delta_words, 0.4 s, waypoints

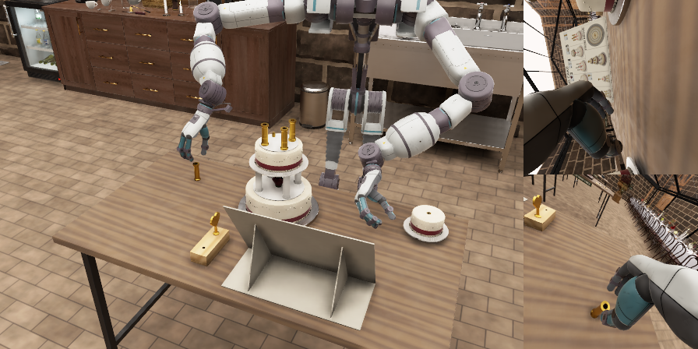R -272 868 1645, 0 100 0, -73 0 -68, 46, tips 21 25 153, 30 91 155, 5 92 155. L 402 934 1285, 49 50 -72, 79 9 60, 62, tips 21 -17 153, 30 -99 154, 5 -100 154. Base. Camera 1750, -1 51 86, 100 1 0

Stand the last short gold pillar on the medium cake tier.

R left 3 down 8 away 2 tipaway 0 open 1t500500500i500500500m500500500 L right 0 open 1t500500500i500500500
